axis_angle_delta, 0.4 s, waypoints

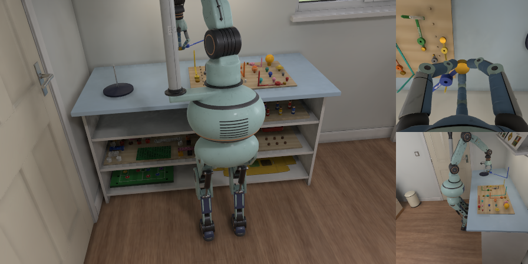R 423 143 995, 0 -1 -100, 55 84 -1, 22, tips 0 -18 145, 16 9 146, -17 10 146. Base. Camera -1275 254 1536, 84 -9 -54, -14 -99 -5

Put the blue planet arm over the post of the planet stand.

position: -0.3 14.8 0.1; rotation: 0.05 -0.04 -1.00 10.2; gripper: 1.8; thumb: 0.0 2.8 -1.7; index: -3.5 -2.0 -2.8; middle: 3.5 -2.0 -2.8
